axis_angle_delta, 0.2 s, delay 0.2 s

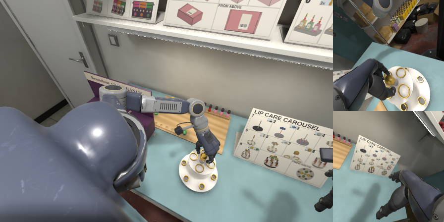R 479 -116 377, 0 0 -100, 100 0 0, 96, tips 15 -12 123, 21 106 124, 4 106 125, -13 107 122, -28 104 102. L 398 190 196, -1 1 -100, 3 100 1, 24, tips 15 -20 124, 15 -74 125, 6 -44 74, -10 -40 66, -22 -39 59. Base. Head 51 46. Camera 85 64 788, 44 54 -72, 77 -63 0

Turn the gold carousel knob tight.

right position: 0.0 0.0 0.0; rotation: 0.56 -0.82 -0.13 0.1
left position: -0.1 -0.1 0.0; rotation: 0.00 -0.01 1.00 43.3; gripper: 2.4; thumb: 0.0 0.0 0.0; index: 0.0 0.0 0.0; middle: 0.0 0.1 0.0; ring: 0.0 0.0 0.0; little: 0.0 0.0 0.0
base: 0.0 0.0 0.0
